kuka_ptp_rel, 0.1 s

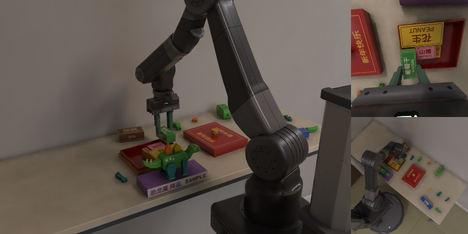R joints -20 38 88 0 54 12, 542 105 932, 0 0 -100, -13 99 0, 37. Torso joints 460. Base. Camera -535 548 1457, 84 -38 -38, -42 -91 -2

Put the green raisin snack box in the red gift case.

PTP_REL {A1 -0.01, A2 0.28, A3 0.13, A4 0.00, A5 -0.41, A6 0.00}
GRIP(31.7)
